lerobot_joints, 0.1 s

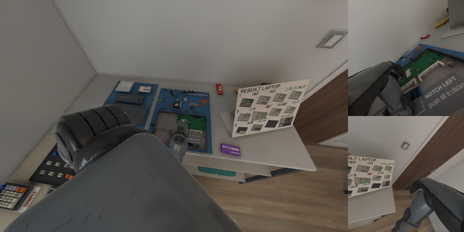R joints 59 74 -26 98 -108 87 -149, 580 -242 430, 0 0 -100, 100 0 0, 96, tips 17 -13 122, 29 106 123, 6 107 125, -18 107 121. L joints -27 34 -38 121 -47 -76 94, 364 265 29, 22 19 -96, -72 -63 -29, 21, tips 17 -20 107, 26 -72 109, 6 -44 75, -13 -40 66. Torso joints 738. Base. Head 48 55. Camera 97 52 662, 39 43 -82, 74 -68 0
{"right_j1.pos": 58.9, "right_j2.pos": 74.4, "right_j3.pos": -26.2, "right_j4.pos": 98.3, "right_j5.pos": -107.7, "right_j6.pos": 87.5, "right_j7.pos": -148.5, "right_grip.pos": 100, "right_thumb_x.pos": 16.8, "right_thumb_y.pos": -12.7, "right_thumb_z.pos": 121.9, "right_index_x.pos": 29.1, "right_index_y.pos": 106.0, "right_index_z.pos": 123.5, "right_middle_x.pos": 5.6, "right_middle_y.pos": 107.0, "right_middle_z.pos": 124.6, "right_ring_x.pos": -18.0, "right_ring_y.pos": 106.8, "right_ring_z.pos": 121.1, "left_j1.pos": -27.3, "left_j2.pos": 33.6, "left_j3.pos": -38.4, "left_j4.pos": 120.6, "left_j5.pos": -47.3, "left_j6.pos": -75.8, "left_j7.pos": 94.1, "left_grip.pos": 22, "left_thumb_x.pos": 16.7, "left_thumb_y.pos": -20.2, "left_thumb_z.pos": 106.6, "left_index_x.pos": 26.2, "left_index_y.pos": -71.6, "left_index_z.pos": 108.9, "left_middle_x.pos": 5.6, "left_middle_y.pos": -44.2, "left_middle_z.pos": 75.3, "left_ring_x.pos": -13.1, "left_ring_y.pos": -39.9, "left_ring_z.pos": 66.3, "t1.pos": 737.7, "forward.pos": 0.0, "left.pos": 0.0, "turn_left.pos": 0.0, "pan.pos": 47.5, "tilt.pos": 54.7}

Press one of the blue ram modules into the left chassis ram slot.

{"right_j1.pos": 59.2, "right_j2.pos": 74.1, "right_j3.pos": -26.5, "right_j4.pos": 98.0, "right_j5.pos": -107.9, "right_j6.pos": 87.6, "right_j7.pos": -148.6, "right_grip.pos": 100, "right_thumb_x.pos": 16.8, "right_thumb_y.pos": -12.7, "right_thumb_z.pos": 121.9, "right_index_x.pos": 29.1, "right_index_y.pos": 105.9, "right_index_z.pos": 123.5, "right_middle_x.pos": 5.6, "right_middle_y.pos": 107.0, "right_middle_z.pos": 124.6, "right_ring_x.pos": -18.0, "right_ring_y.pos": 106.8, "right_ring_z.pos": 121.1, "left_j1.pos": -27.2, "left_j2.pos": 33.2, "left_j3.pos": -38.5, "left_j4.pos": 119.7, "left_j5.pos": -47.7, "left_j6.pos": -75.8, "left_j7.pos": 94.8, "left_grip.pos": 21, "left_thumb_x.pos": 17.2, "left_thumb_y.pos": -21.2, "left_thumb_z.pos": 107.8, "left_index_x.pos": 26.2, "left_index_y.pos": -69.6, "left_index_z.pos": 107.9, "left_middle_x.pos": 5.6, "left_middle_y.pos": -44.2, "left_middle_z.pos": 74.3, "left_ring_x.pos": -13.1, "left_ring_y.pos": -39.9, "left_ring_z.pos": 66.2, "t1.pos": 737.3, "forward.pos": 0.0, "left.pos": 0.0, "turn_left.pos": 0.0, "pan.pos": 47.4, "tilt.pos": 54.7}
